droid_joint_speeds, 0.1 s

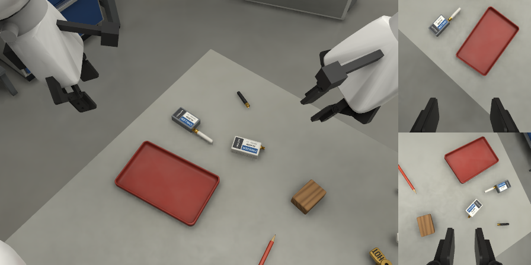R joints 37 1 -3 120 36 47 -107, 457 28 1090, 0 51 -86, 87 42 25, 24. L joints -29 -1 11 116 17 70 -109, 503 412 1080, 1 -28 -96, -100 -10 2, 60. Camera 101 216 1559, 54 1 -84, 0 -100 -1

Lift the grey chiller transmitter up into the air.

[-0.13, 0.18, -0.06, 0.06, 1.03, -0.06, -0.61, 0.73, 0.15, 0.72, 0.14, -0.54, 0.07, 0.08, -0.21, 0.33]
